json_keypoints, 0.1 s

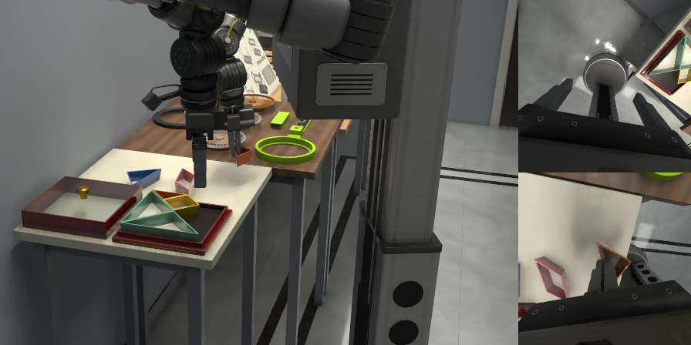R 178 -504 84, -10 0 -100, -100 -1 10, 2. L 290 78 285, 0 0 -100, 0 -100 0, 110. Camera 327 1362 821, -10 -91 -39, -99 10 2
{"right": {"points": [189.4, -504.4, 203.9, 188.7, -503.8, 83.4, 166.8, -504.0, 85.5]}, "left": {"points": [290.2, 77.5, 404.5, 290.3, 12.6, 284.5, 290.2, 142.6, 284.6]}}

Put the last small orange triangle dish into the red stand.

{"right": {"points": [204.0, -464.7, 209.6, 201.9, -465.6, 89.2, 183.0, -472.5, 91.3]}, "left": {"points": [291.1, 77.3, 404.4, 291.1, 12.3, 284.3, 291.1, 142.3, 284.4]}}
